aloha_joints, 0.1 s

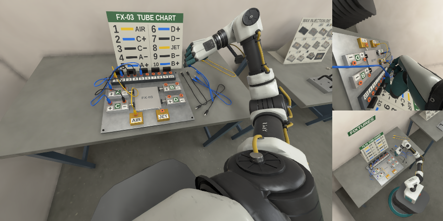R joints 45 64 98 119 -94 -85, 498 -349 177, 47 31 -83, -26 94 20, 1, tips 16 35 106, 19 58 109, 6 45 63, -10 43 56, -22 42 50. Torso joints 208. Base. Head -27 48. Camera 142 -41 487, 46 -30 -84, -45 -89 7
[0.779, 1.113, 1.709, 2.085, -1.633, -1.482, 0.02, 0.016, 0.035, 0.106, 0.019, 0.058, 0.109, 0.006, 0.045, 0.063, -0.010, 0.043, 0.056, -0.022, 0.042, 0.050, 0.208, 0.000, 0.000, 0.000, -0.469, 0.838]

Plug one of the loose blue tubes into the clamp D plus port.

[0.743, 1.096, 1.785, 2.090, -1.568, -1.161, 0.00, 0.020, 0.050, 0.098, 0.021, 0.043, 0.099, 0.006, 0.045, 0.063, -0.010, 0.044, 0.056, -0.022, 0.042, 0.050, 0.208, 0.000, 0.000, 0.000, -0.469, 0.838]
